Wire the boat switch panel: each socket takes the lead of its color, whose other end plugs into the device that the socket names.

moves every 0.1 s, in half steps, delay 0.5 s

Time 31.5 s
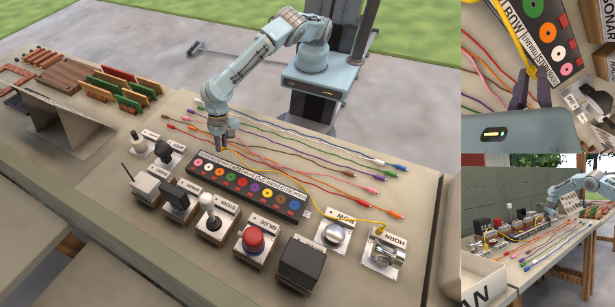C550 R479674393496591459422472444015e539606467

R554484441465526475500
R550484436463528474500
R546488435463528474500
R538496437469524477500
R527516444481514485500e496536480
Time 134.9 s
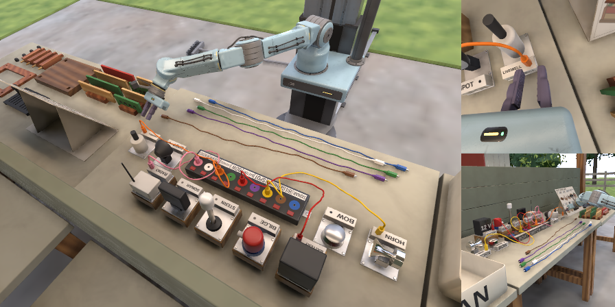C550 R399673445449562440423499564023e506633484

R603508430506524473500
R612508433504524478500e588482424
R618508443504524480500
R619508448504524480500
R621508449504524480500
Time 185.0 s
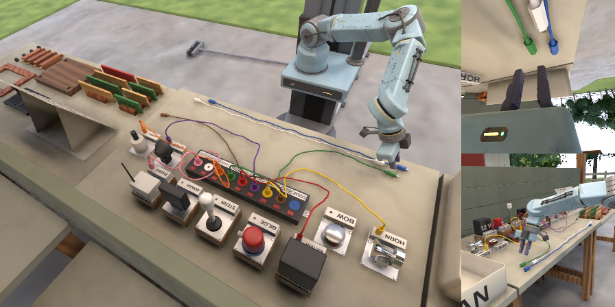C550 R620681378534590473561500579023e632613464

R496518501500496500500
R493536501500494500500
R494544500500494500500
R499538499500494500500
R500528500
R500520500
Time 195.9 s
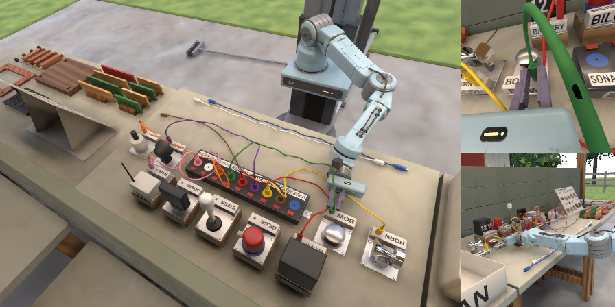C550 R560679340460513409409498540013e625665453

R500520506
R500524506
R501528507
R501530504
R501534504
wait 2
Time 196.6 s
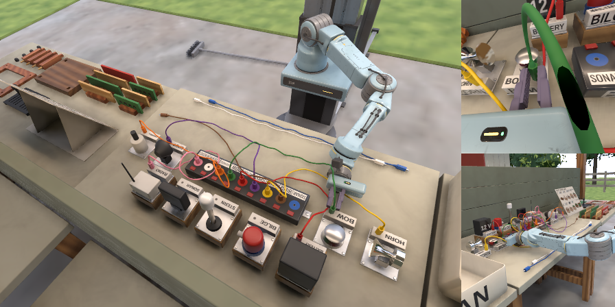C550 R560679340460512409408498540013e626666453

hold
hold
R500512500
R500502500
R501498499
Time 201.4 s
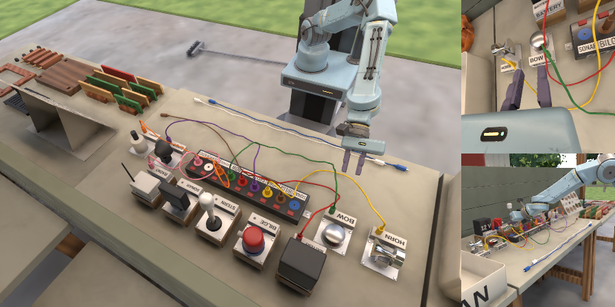C550 R566656355470555422413517546023e601590465

R385500546525478537500
R399502549525480534500
R415506546525482528500
R416508550525484526500
R411512560530484524500
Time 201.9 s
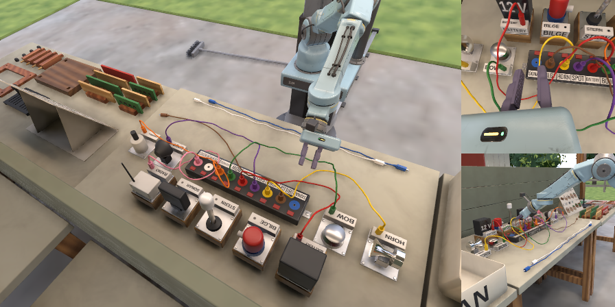C550 R533654362465555424407474524023e582587466

R405514574533482525500
R404516582534482523500
R408514587538484522500
R417514587539484519500
R418516594539486516500
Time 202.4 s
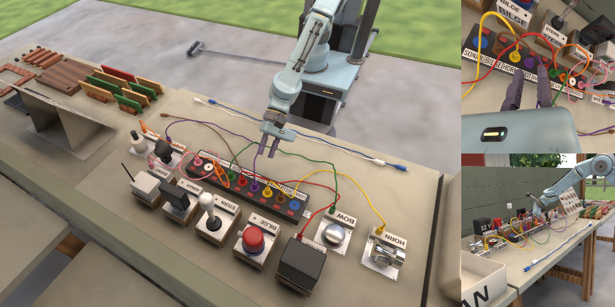C550 R507655375462561431416445498023e569585469

R419514601539486514500
R429514601539488511500
R431512606539488508500
R437510610539490508500
R441506614539490505500
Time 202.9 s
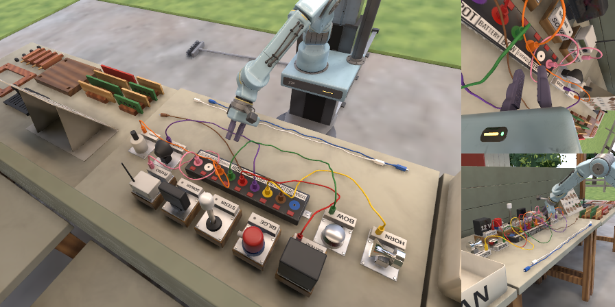C550 R482659398458574448432436464023e561586471

R447504614540492502500
R449502617538492501500
R455500618540492500500
R460498621540494497500
R463498624541496495500
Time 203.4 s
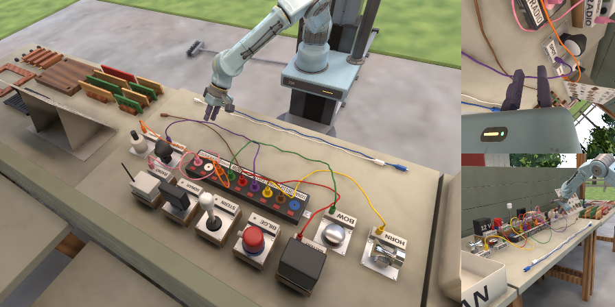C550 R463662427455585472443449436023e554586473

R469498624544496493500
R473510615542496493500
R481544590527498495500
R488574559513500497500
R494578527
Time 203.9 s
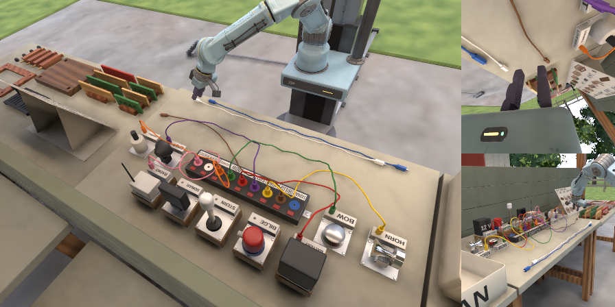C550 R450661459457590502448477418023e546587475

R498568507
R501550499
R501532499
R500516500
hold
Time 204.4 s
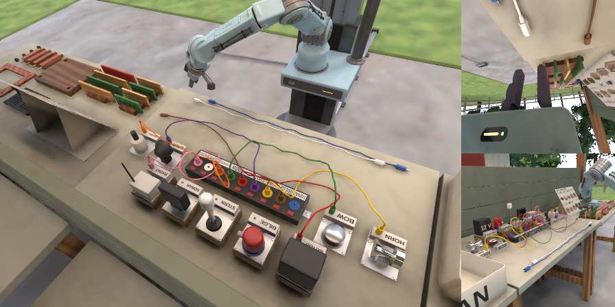C550 R445672483462589524450502414023e539595474

hold
R501498499
hold
hold
R500498500
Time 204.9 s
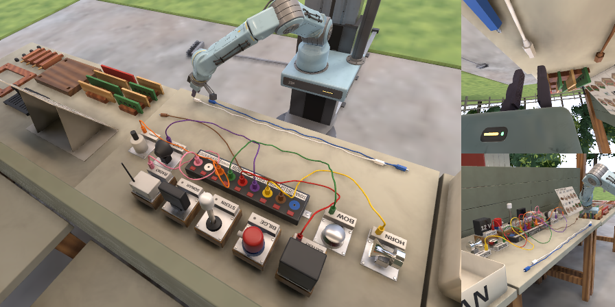C550 R445682484461589524449502414023e537598472

hold
hold
hold
R504518496503500500500
R507536493
R507542493
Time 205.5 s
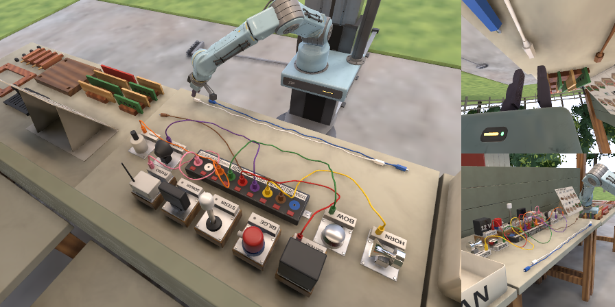C550 R445681484461589524449502414023e537598472

R504538499
R503530500
R500520500
R499510501
hold
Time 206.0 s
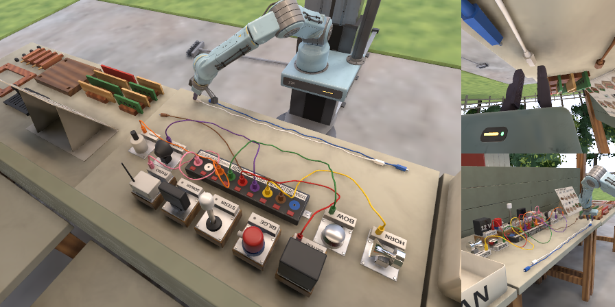C550 R446686483461589525450503414023e537600471

R500504500500498500477
hold
hold
hold
hold
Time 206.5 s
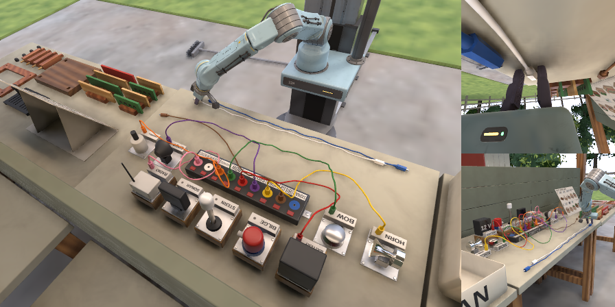C550 R446691483461589525450502414023e536604469

hold
hold
hold
R500482500
R502456496497504497500
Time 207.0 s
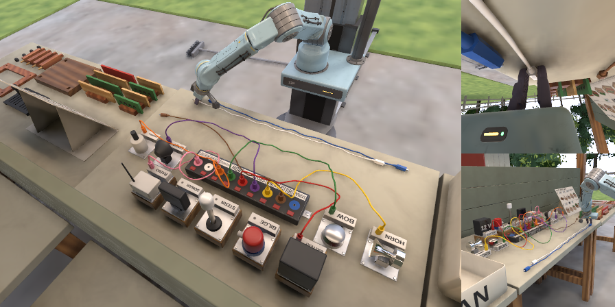C550 R446691483461589525450502413015e536604469

R504428483483514493500
R507416469468522488500
R514418447458526486500
R521430425457528485500
R525446408458528483500
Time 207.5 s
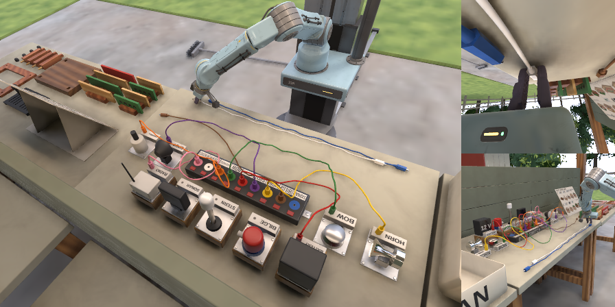C550 R446689482461589525450502413015e536603470

R526454402457528485500
R527460398457528485500
R529464394457528485500
R526466391457528485500
R525468392457528485500
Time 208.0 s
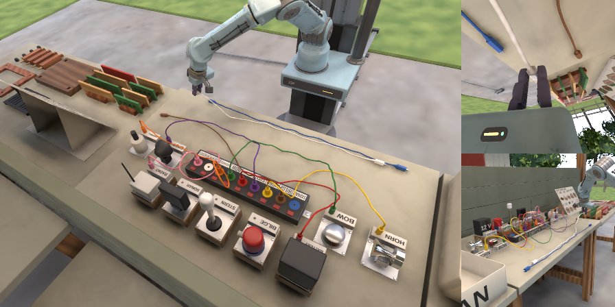C550 R450669469475597503431484429015e538590479

R522472392457528485500
R521474391457528485500
R518478391457528485500
R515482390457528485500
R511486389457528485500
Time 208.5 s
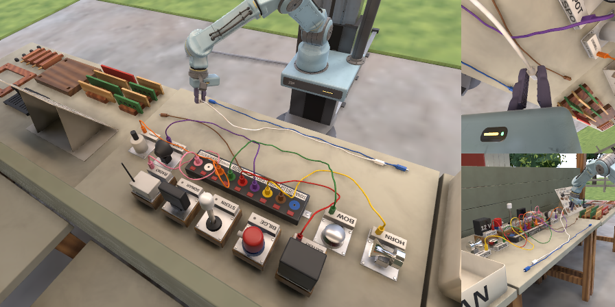C550 R458658438485593467411472463015e539585483

R506492390457528485500
R501502392457530485500
R496516399458530486500
R493544426460526488500
R493570456462524488500
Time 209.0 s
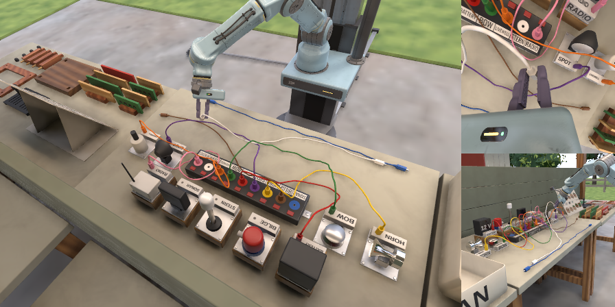C550 R463653409485576437402478497015e538588480

R493578483475518493500e465536499
R498576494
R499564499499502499500
R501546499
R500524500
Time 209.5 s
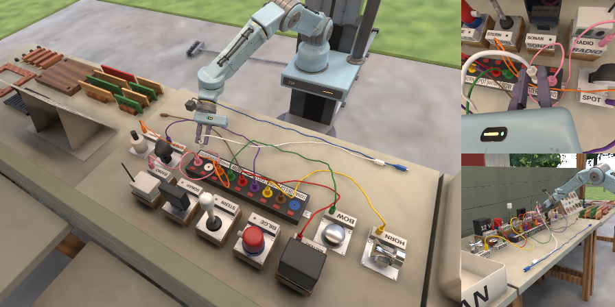C550 R463660386475551418404496527015e533599475

hold
hold
hold
hold
hold
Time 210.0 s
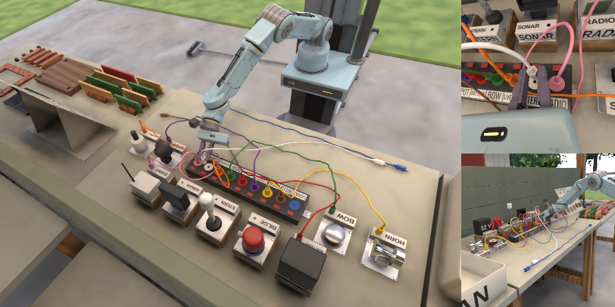C550 R462674385473548417405499531015e529606473

R500502503
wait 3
R510508499
R519516497
R516516497
R504514499
R499512501
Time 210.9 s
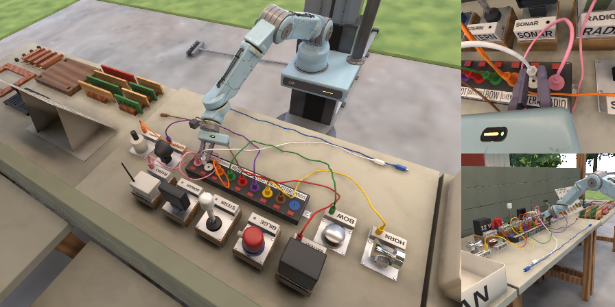C550 R462675386473548417405499531015e529606473

R500514500
R500516500
R500522500
hold
hold
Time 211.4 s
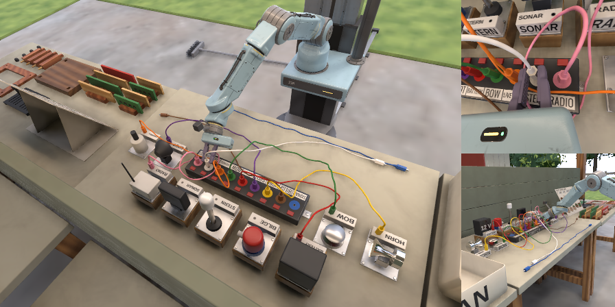C550 R465678385473548417405499531015e530606472

hold
hold
R499516499
R499522499
R499524499
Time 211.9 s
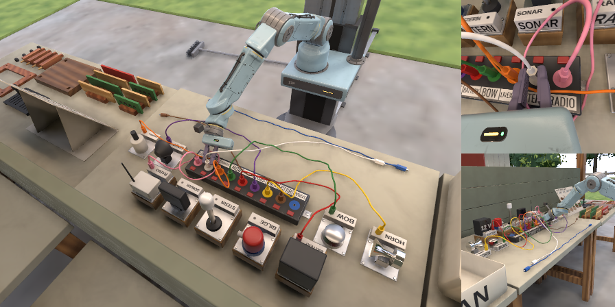C550 R465680385473547416405499530015e530608471

R499526499
R499528499
hold
hold
R499534499
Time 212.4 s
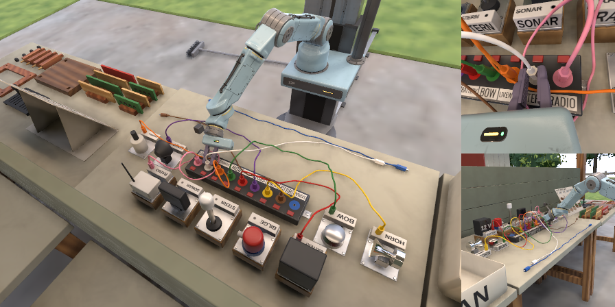C550 R465680385473547416405499530015e530608471

R500540497
R500542497
hold
hold
R499532499
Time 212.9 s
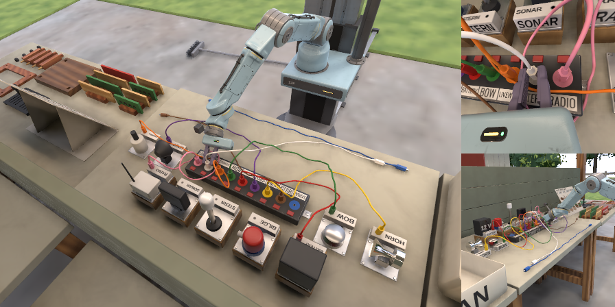C550 R465680385473546415405499530015e529608471

R499522499
R500516500
R500510500
R500508500
hold
hold
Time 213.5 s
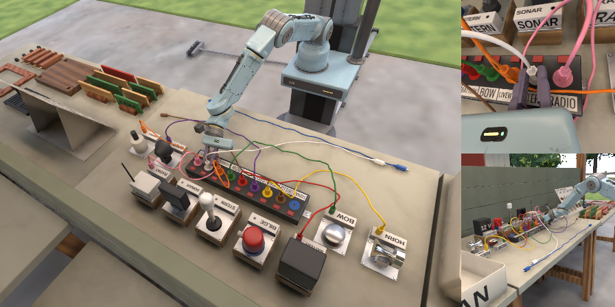C550 R465680385473545415405499530015e530608471

R500502500
R500498500
hold
hold
R500498500500500500510
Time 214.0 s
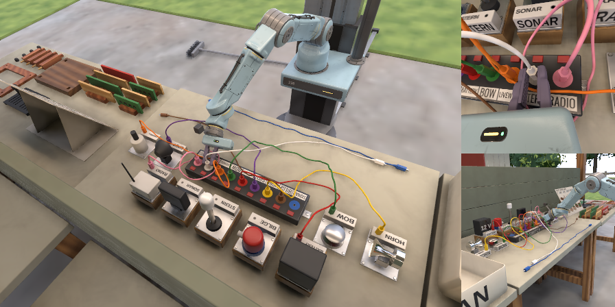C550 R465680385473547416405499530015e530608471

R500498500500500500508
hold
hold
R500500500
R498502504
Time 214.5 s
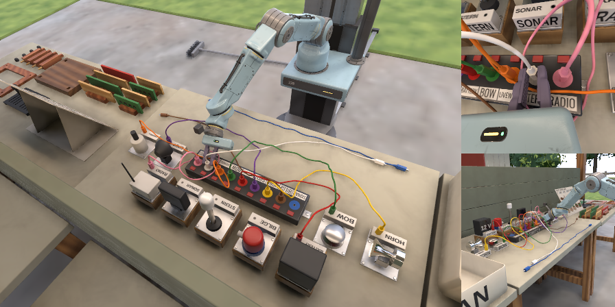C550 R465680385473548417405499531015e530608471

R501500516
R507494529
R503482537506500498500
R491468535516500494500e513466512
R480458531523500493500e521474503
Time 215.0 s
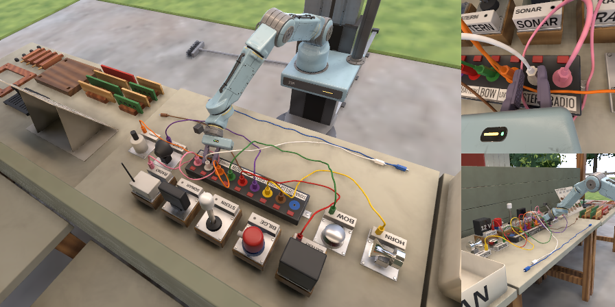C550 R465680385473548417405499531023e530608471

R480456526527500492500e523482496
R480456526529500490500
R479458527529502490500
R486456529530502489500
R498450531535500488500e515500490
